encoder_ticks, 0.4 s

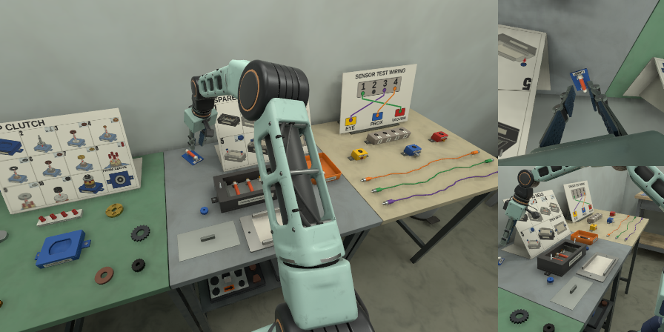R joints 9 50 23 67 -12 44 -15, 748 89 119, 35 18 -92, -43 90 1, 31. Torso joints 356. Base. Camera 0 110 649, 71 -22 -67, -30 -95 0
2146,2615,2304,2816,1917,2546,1872,31,356,0,0,2048

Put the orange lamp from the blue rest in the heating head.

2085,2769,2292,2590,1906,2597,1862,31,356,0,0,2048
